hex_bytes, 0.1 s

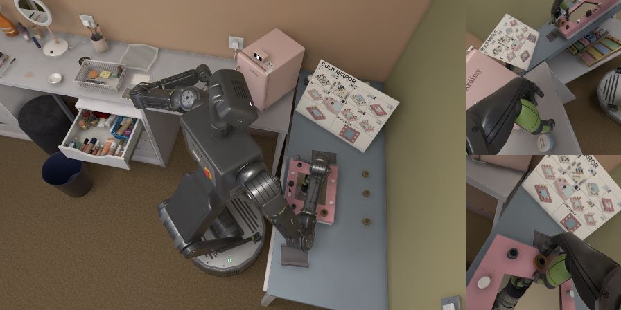R 386 1386 716, 1 100 3, 45 -3 89, 44, tips 15 17 124, 24 75 125, 6 76 125, -10 40 62, -22 40 56. L -29 1304 1021, 0 100 -1, -99 0 10, 37, tips 15 -12 124, 15 -82 125, 6 -44 74, -9 -41 66, -21 -39 60. Base. Camera 1441, 0 87 49, 100 0 0

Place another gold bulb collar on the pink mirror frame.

7FE8077D48008008008748008008008008008008008008008017FE8138008008008008008008008008009EA800800800800800800800800800800800800800800800800800800
